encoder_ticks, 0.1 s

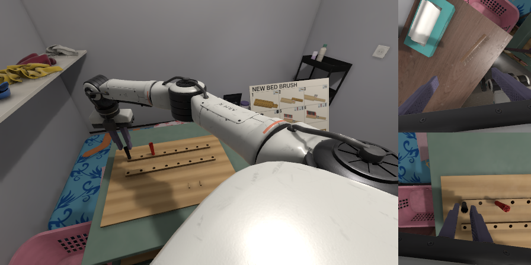R joints 85 23 -88 38 -97 85 -114, 648 -303 851, 5 -7 -100, -77 -63 0, 26. L joints -42 130 44 82 119 -89 19, 491 385 1044, 0 0 -100, 0 -100 0, 128. Torso joints 326. Base. Head -55 38. Camera 119 -71 1308, 45 -65 -62, -82 -57 0
3019,2311,1044,2483,945,3015,753,26,1571,3531,2545,2978,3405,1038,2269,128,326,0,0,2048,1422,2481

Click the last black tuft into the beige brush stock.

3006,2310,1042,2479,941,2998,753,26,1571,3531,2545,2978,3405,1037,2269,128,326,0,0,2048,1422,2481
